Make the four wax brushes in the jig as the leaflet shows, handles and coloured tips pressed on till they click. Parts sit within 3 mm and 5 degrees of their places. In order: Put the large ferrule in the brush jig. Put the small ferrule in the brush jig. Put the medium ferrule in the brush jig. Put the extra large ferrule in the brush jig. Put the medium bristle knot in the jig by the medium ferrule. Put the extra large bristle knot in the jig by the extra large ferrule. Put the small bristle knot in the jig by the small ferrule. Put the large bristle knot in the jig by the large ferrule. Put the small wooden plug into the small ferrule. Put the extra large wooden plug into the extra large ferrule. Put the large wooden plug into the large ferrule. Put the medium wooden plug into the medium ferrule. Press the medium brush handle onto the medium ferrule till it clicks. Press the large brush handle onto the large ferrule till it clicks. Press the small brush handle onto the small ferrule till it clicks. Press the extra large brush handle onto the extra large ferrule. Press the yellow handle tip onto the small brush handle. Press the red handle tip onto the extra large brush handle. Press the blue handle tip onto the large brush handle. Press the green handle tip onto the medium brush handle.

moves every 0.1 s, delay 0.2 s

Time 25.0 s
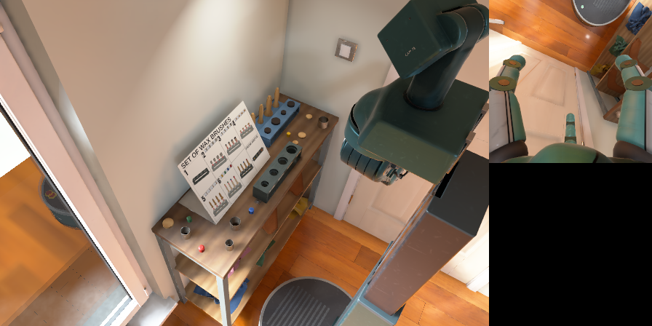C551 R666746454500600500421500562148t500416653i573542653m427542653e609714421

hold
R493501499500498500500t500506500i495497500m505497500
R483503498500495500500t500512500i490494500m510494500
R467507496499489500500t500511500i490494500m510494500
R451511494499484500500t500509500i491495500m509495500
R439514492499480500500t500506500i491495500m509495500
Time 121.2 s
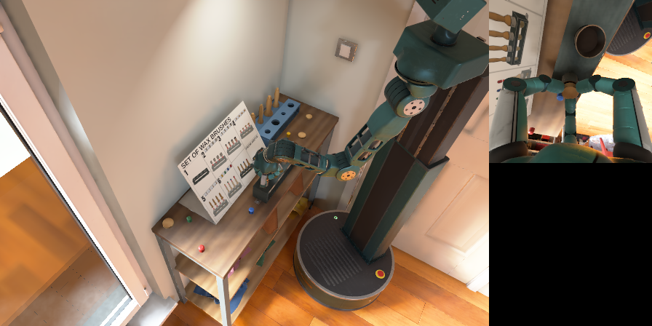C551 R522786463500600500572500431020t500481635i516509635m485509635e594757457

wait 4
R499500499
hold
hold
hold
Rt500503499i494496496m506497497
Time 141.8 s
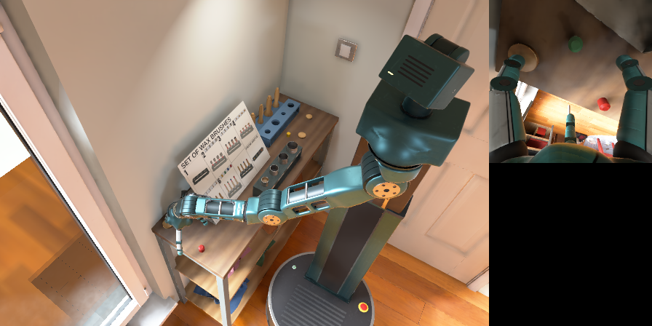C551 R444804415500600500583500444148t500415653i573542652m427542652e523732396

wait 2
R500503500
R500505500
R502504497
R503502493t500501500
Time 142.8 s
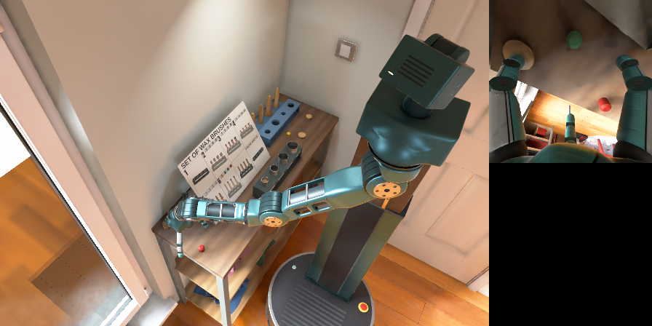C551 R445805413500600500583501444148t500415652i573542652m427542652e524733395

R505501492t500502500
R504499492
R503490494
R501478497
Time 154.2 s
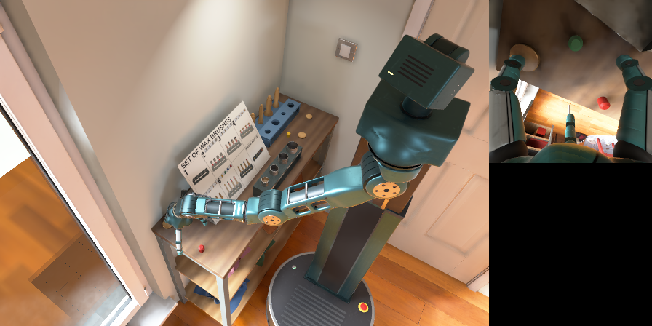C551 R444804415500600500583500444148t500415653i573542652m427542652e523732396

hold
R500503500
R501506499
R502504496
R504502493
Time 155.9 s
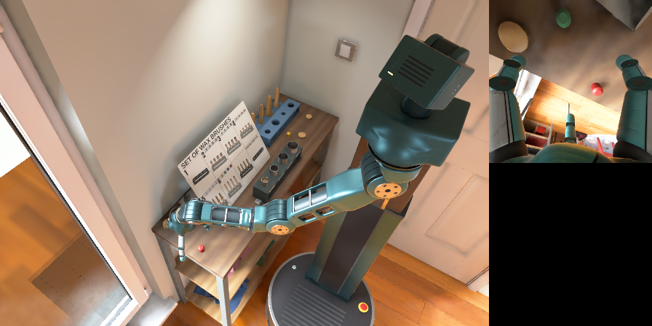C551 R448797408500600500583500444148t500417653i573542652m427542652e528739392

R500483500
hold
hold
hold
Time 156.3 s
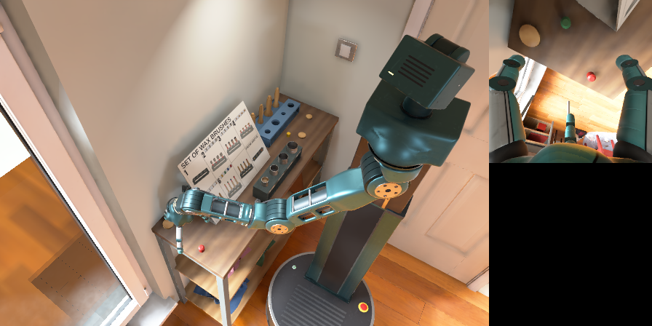C551 R448784408500600500583500444148t500416652i573542652m427542652e528738392

R496496508
R492494516
R491495518
R493499515
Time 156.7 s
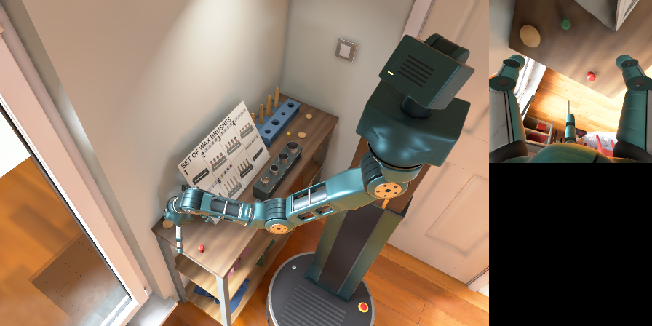C551 R447783410500600500583500444148t500416652i573542652m427542652e526736393

R496500509
R498500503
hold
hold
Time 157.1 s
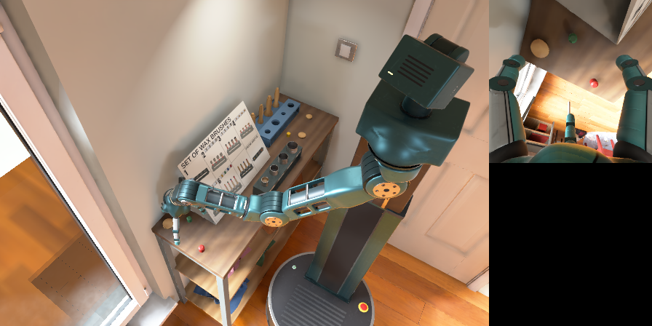C551 R444783415500600500583500444148t500416652i573542652m427542652e524733396

R500508500
R500517500
R500528499
R500534499
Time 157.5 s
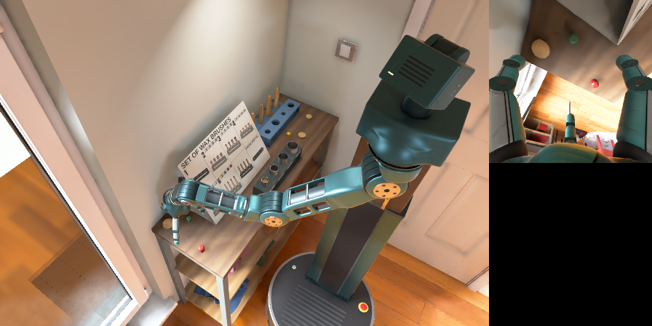C551 R444784415500600500583500444148t500416652i573542652m427542652e524733396

R501534499
R500530500
R500523500
R500516500
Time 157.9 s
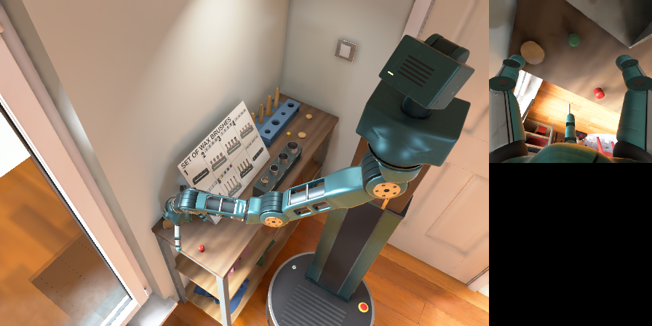C551 R444797415500600500583500444148t500416652i573542652m427542652e524733395

R500508500
R500503500
hold
hold
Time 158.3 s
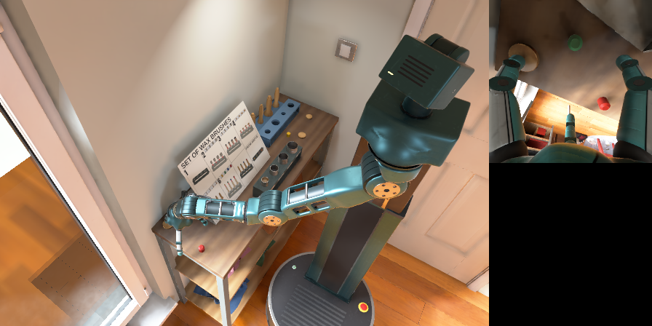C551 R444804415500600500583500444148t500416652i573542652m427542652e523732396

R500503500
R500505500
R501504497
R503501493
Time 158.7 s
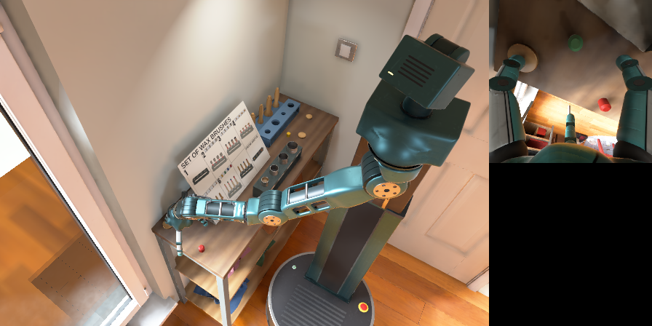C551 R444805415500600500583500444148t500416652i573542652m427542652e523732396

R505501491
R505501491
R505501491t500501501
R505501491
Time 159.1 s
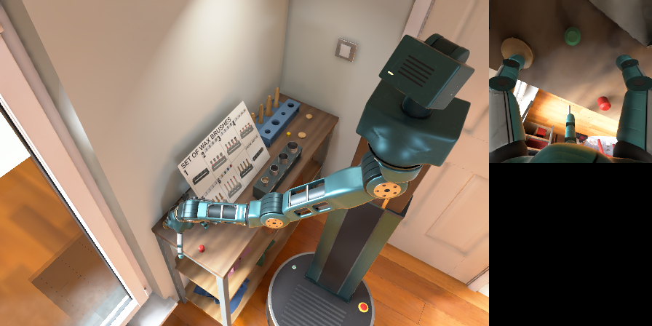C551 R445805412500600500583501444148t500415652i573542652m427542652e524734394

R505501491t500502501
R504499491
R503490494t500503501
R501478498
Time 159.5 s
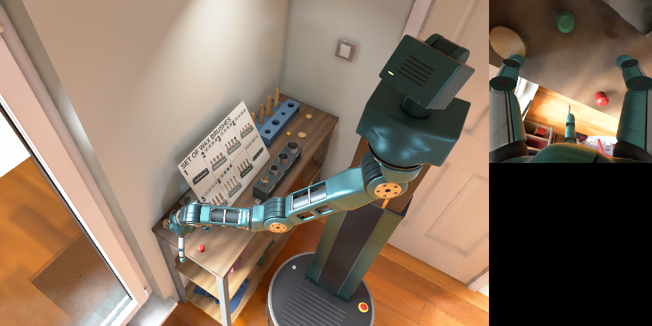C551 R447805408499600500583501444148t500415653i573542652m427542652e527737392

R499464500t500500499
R500457501t500499499
R500460501
R501470500t500499500
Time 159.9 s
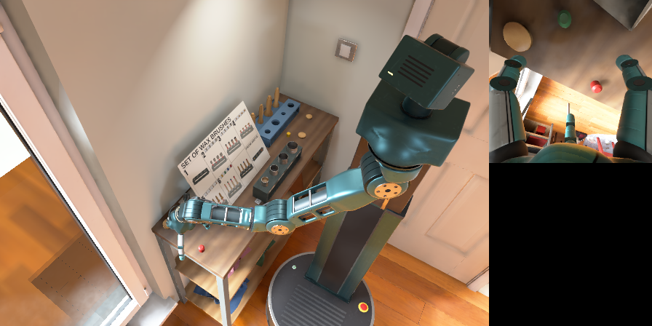C551 R448793408499600500583501444148t500417652i573542652m427542652e528738392

R500483499
hold
hold
hold
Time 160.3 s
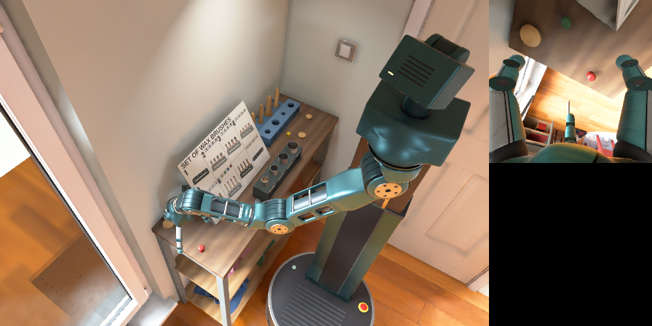C551 R448784408500600500583500444148t500415652i573542652m427542652e527738392

R496497509
R493494516
R491495519
R492499515
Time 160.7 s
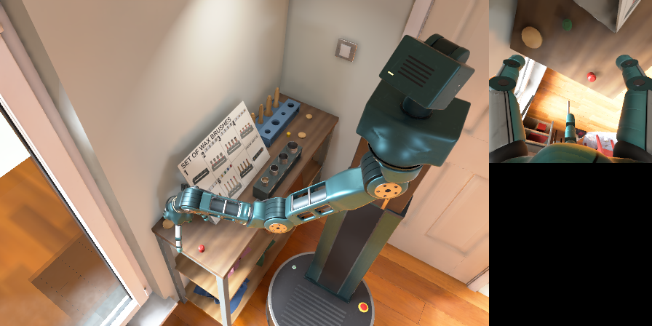C551 R446783411500600500583500444148t500416652i573542652m427542652e526736393

R496500509
hold
hold
hold
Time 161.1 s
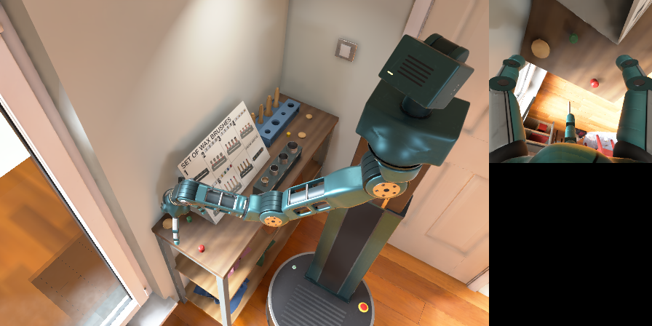C551 R444783415500600500583500444148t500416652i573542652m427542652e524733395

R500508500
R500517500
R500528500
R500534500
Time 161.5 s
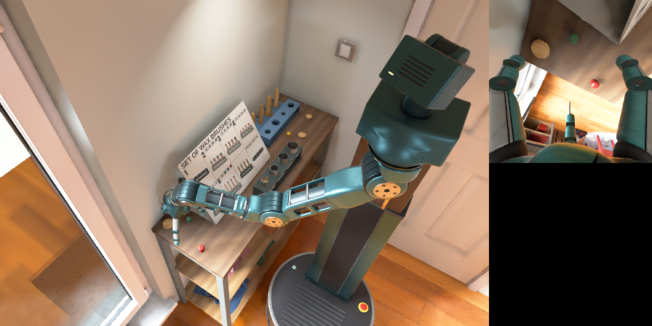C551 R444785415500600500583500444148t500416652i573542652m427542652e524733395

R500535499
R500530500
R500522500
R500516500
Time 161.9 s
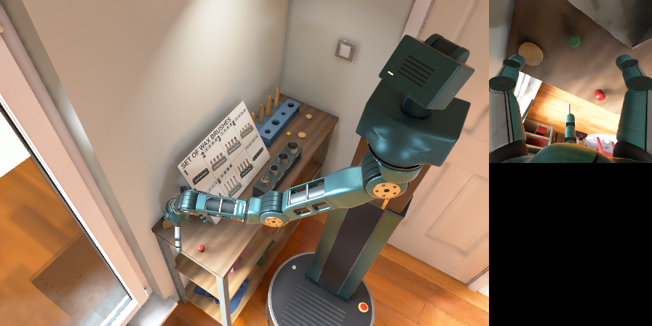C551 R444799415500600500583500444148t500416652i573542652m427542652e524733395

R500509500
hold
hold
hold
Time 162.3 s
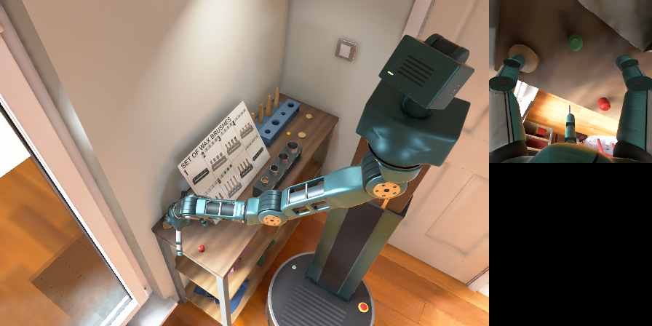C551 R444804415500600500583500444148t500416652i573542652m427542652e523732396

R500503500
R500506499
R502504496
R503501493
R505501491
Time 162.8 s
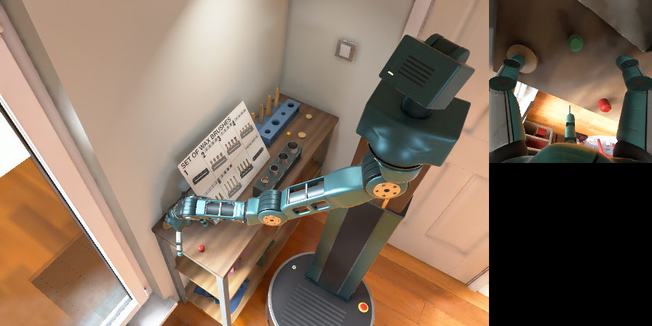C551 R444805415500600500583500444148t500415652i573542652m427542652e523732395

R505501491
R505501491
R505501491t500502501
R505501491
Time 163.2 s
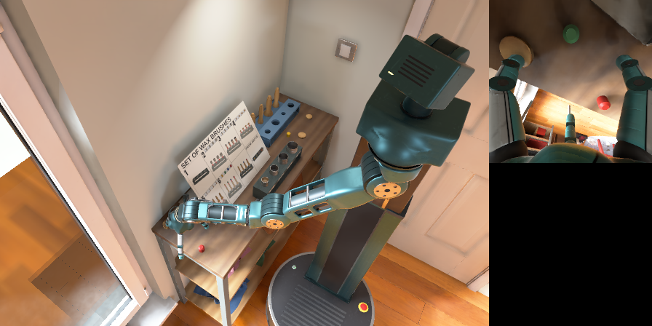C551 R446805411499600500583501444148t500415652i573542652m427542652e526735393

R504499492
R503490495
R501478498
R499464500
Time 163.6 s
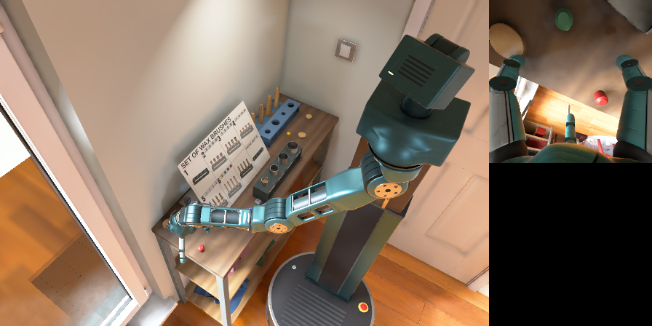C551 R448805408499600500583501444148t500415653i573542652m427542652e527738392

R500458500t500499500
R500460500
R501470500
R500483500
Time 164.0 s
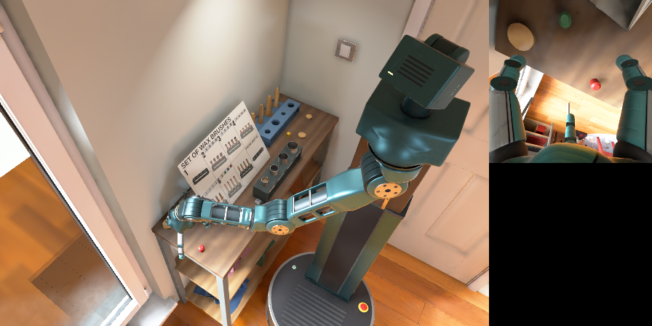C551 R448793408499600500583501444148t500416653i573542652m427542652e528738392

hold
hold
R500500500
R499499501
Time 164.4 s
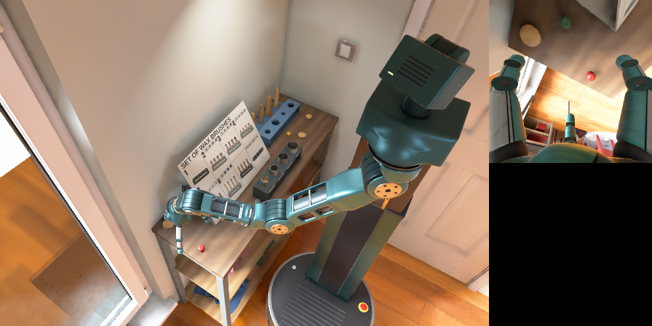C551 R448785408500600500583500444148t500415653i573542652m427542652e528738392

R496496508
R493494515
R492496518
R492499515
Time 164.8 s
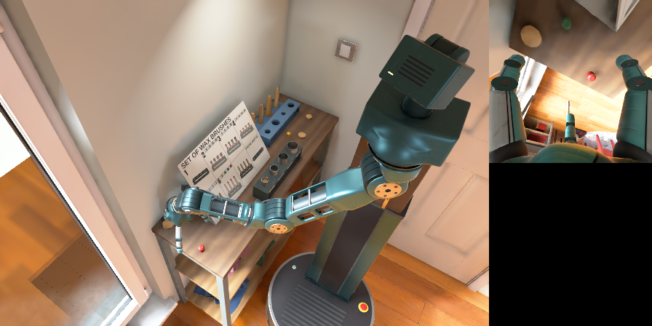C551 R447784409500600500583500444148t500415653i573542652m427542652e527737392

R496500509
hold
R500500500
hold
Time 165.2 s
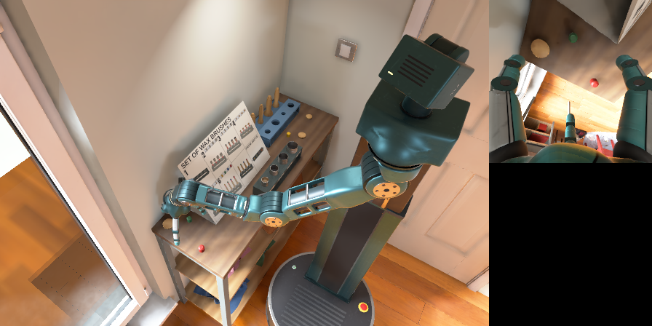C551 R444783415500600500583500444148t500415653i573542652m427542652e524733395

hold
R500508500
R500517500
R501528499
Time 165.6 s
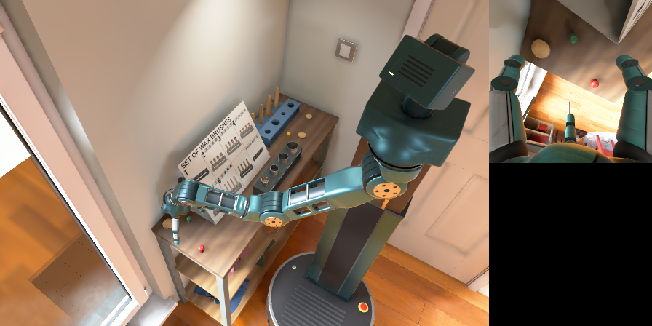C551 R444783415500600500583500444148t500415653i573542652m427542652e524733395

R500533499
R500535500
R500530500
R500523500
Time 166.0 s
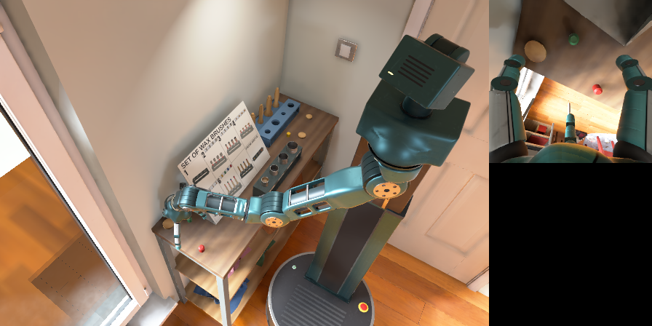C551 R444793415500600500583500444148t500415653i573542652m427542652e524734395

R500516500
R500508500
R500503500
hold
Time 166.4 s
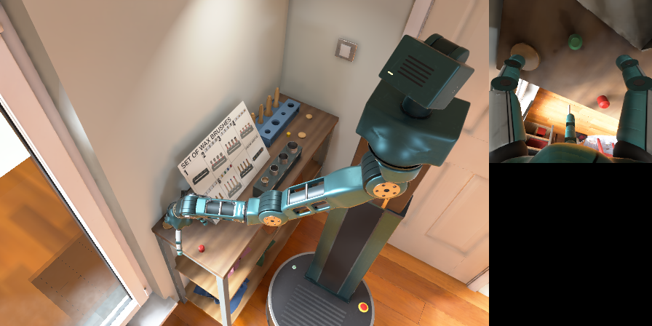C551 R444804415500600500583500444148t500415653i573542652m427542652e523732396

hold
hold
R501503500
R501505500
R502504497
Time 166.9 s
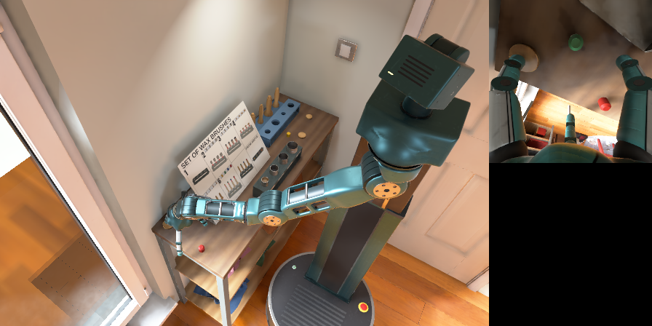C551 R444804415500600500583500444148t500415653i573542652m427542652e523732396

R503501493
R505501491t500501500
R505501491
R505501491t500502500
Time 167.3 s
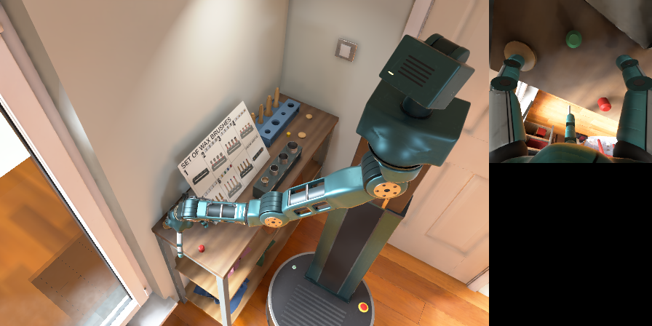C551 R445805413499600500583501444148t500414652i573542652m427542652e524734394

R505501491t500502500
R505501491t500502500
R504499491
R503490494
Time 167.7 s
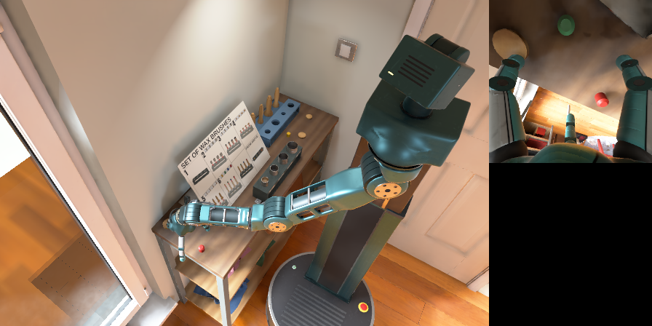C551 R447805409499600500583501444148t500416652i573542652m427542652e527737392

R501478498
R499464500t500499500
R500457501
R500460501
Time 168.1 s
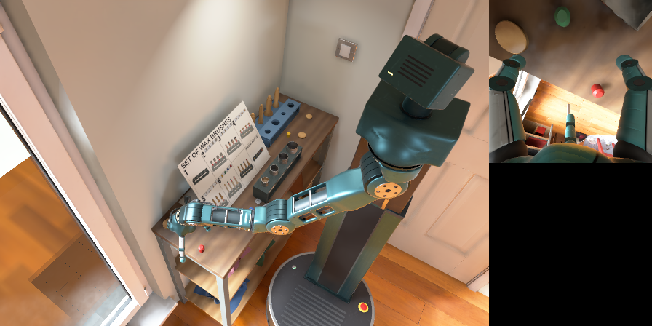C551 R448800407500600500583501444148t500417652i573542652m427542652e528739391

R500470500
R500483499
hold
hold
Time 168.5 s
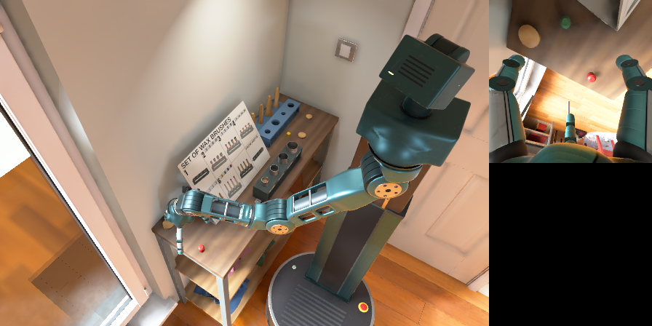C551 R448785408499600500583501444148t500415652i573542652m427542652e528738392

hold
R507499497t500507500i494497500m506497500
R514499494500502500500t500512500i489494500m511494500
R519499491500503500500t500512500i489494500m511494500
R519499490500504500500t500509500i490494500m510494500
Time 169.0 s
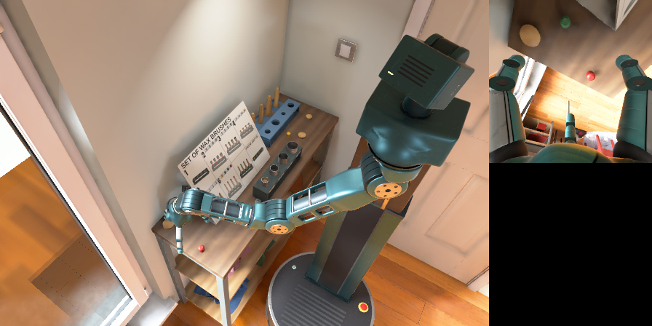C551 R449784407500600500583500444148t500417652i572541652m428541652e528738391

R520499489500503499500t500506500i489494500m511494500
R520499490500503499500t500504500i489494500m511494500
R520499490500503499500t500505500i489494500m511494500
R519499490499504500500t500507500i489494500m511494500
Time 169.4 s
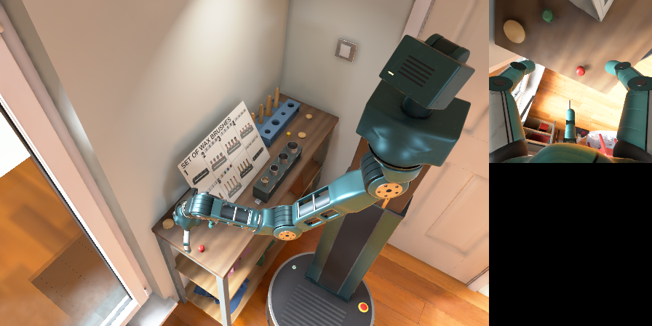C551 R456784403500600500580501440118t500431653i558533652m442533652e534744389

R519498490500504500500t500508500i489494500m511494500
R520498490500504500500t500509500i489494498m511494498
R520499490500503499500t500509500i490494493m510494493
R520499490500503499500t500509500i490494489m510494489
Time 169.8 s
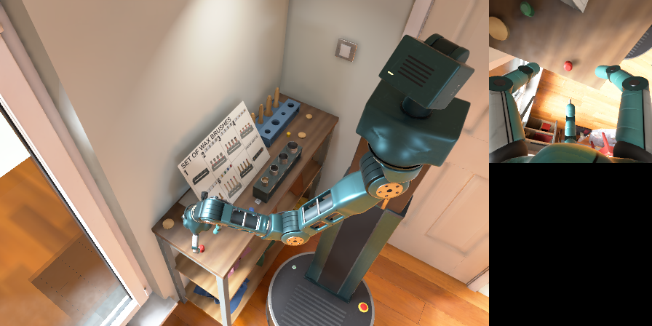C551 R465783398499600500577501436089t500440653i543525652m457525652e542749386

R519499490500503499500t500509500i495497493m505497493
R519499490500504500500t500512495i496498493m504498493
R520499490500503500500t500512492i497498495m503498495
R520498490500503500500t500511488
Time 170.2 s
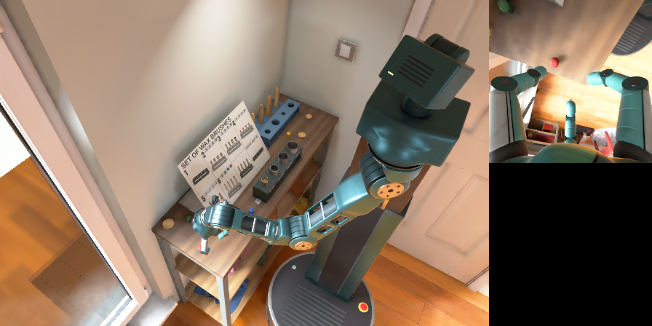C551 R473783394500600500574500432064t500452652i531518643m468518643e547752384

R520498490500503499500t500505494
R519499490500504499500t500503495
R519499490500504499500t500502496
R519499490499503499500t500502500i498499499m502499499
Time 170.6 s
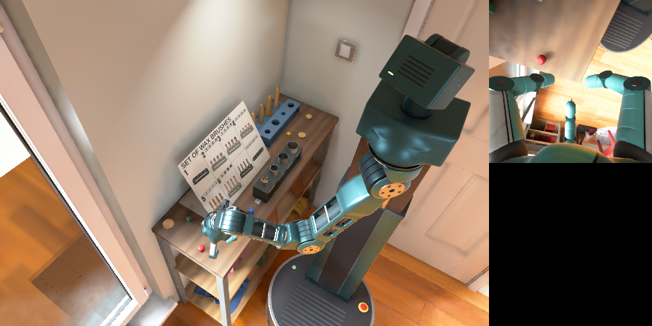C551 R480782391499600500571501430051t500465641i528516638m472516638e552755383

R520498490499503500500t500504501i493496496m507496496
R520499490500504500500t500501499i501500500m499500500
R520499490500504500500
R519499490500503499500
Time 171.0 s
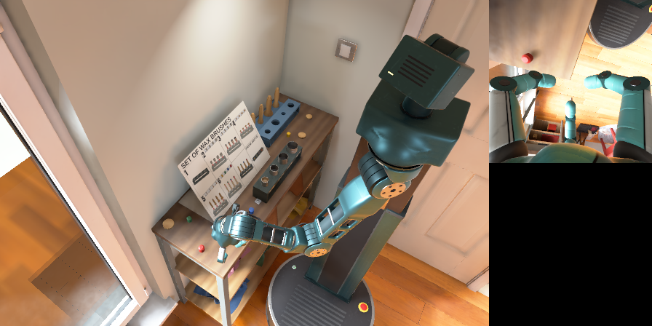C551 R488781386500600500567500426046t500467640i526515637m474515637e557757382

R518498491500503499500
R516499492500503499500
R510499495
R504500498
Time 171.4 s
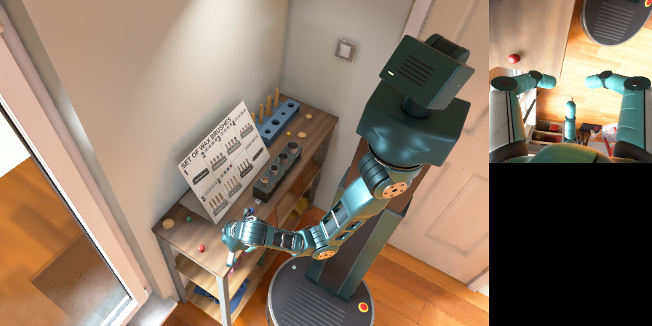C551 R497781382500600500563500422049t500467638i528516638m471516638e563759380

hold
hold
B501500500
B507500500
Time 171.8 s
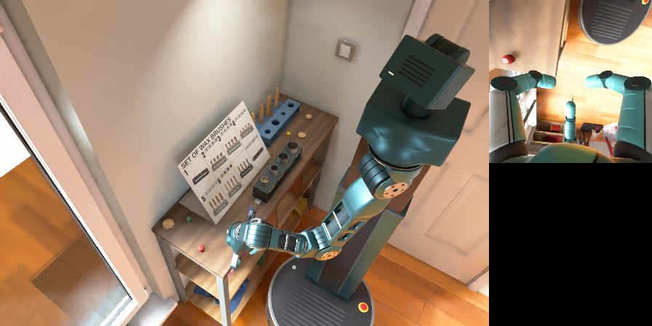C551 R499781381500600500562500422049t500467638i529516638m471517638e564759380

B520500500
B535500500
B548500499
B557500499
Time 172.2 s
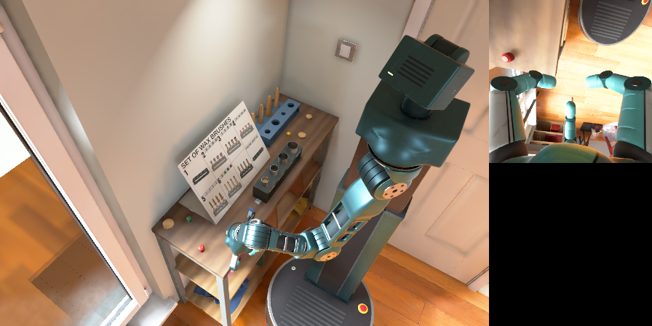C551 R498780379500600499562499422050t500467638i529516638m471517638e562759378

B563500499
B564500500
B561500500
B555500500
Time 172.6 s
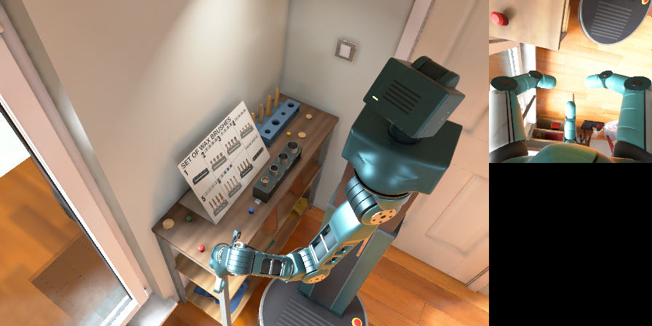C551 R483781357500600500562500422050t500467638i529516638m471517638e546759354

B545500499
B533500500
B517500500
B505500498
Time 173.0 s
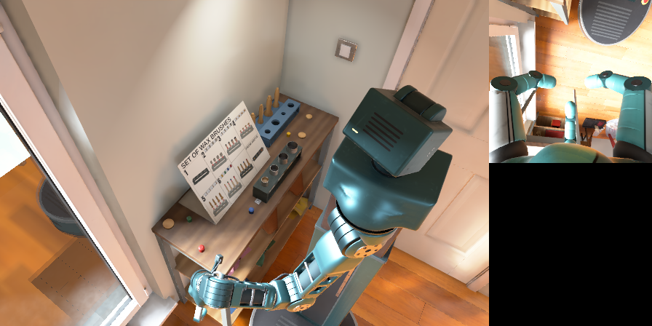C551 R472781339501600500562500422050t500467638i529516638m471517638e536759337

B499500491
B499500481
B500500470
R498501499 B500500461
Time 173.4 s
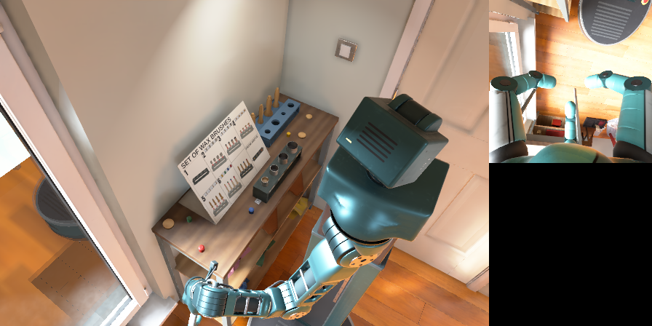C551 R471781339500600500561500421050t500467638i529516638m471517638e535759337

B500500452
B500500444
R501499502 B500500437
B500500430
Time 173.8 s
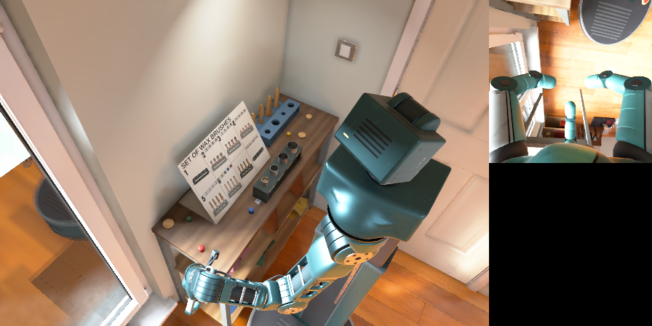C551 R468781350500600500551500414050t500467638i529516638m471517638e532759342

B500500424
B500500420
R500500500500501500500 B500500417
B500500415
